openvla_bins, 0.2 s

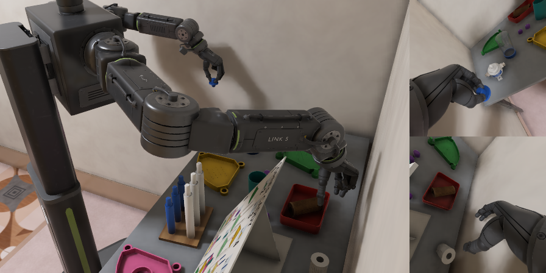R 282 133 865, -3 95 32, 76 -18 62, 61, tips 13 2 104, 20 76 105, 6 76 105, -8 34 55, -18 33 50. L 33 -215 1452, 3 83 56, -96 -13 24, 8, tips 13 -29 104, 20 -50 105, 4 -49 105, -9 -36 47, -18 -35 43. Base. Camera 810, -3 -83 -55

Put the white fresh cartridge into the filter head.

123 138 116 125 103 112 194 128 128 128 128 128 128 128 128 128 128 128 128 128 128 128 128 128 128 128 128 128 0 128 128 128 128 128 128 128 128 128 128 128 128 128 128 128 128 128 128
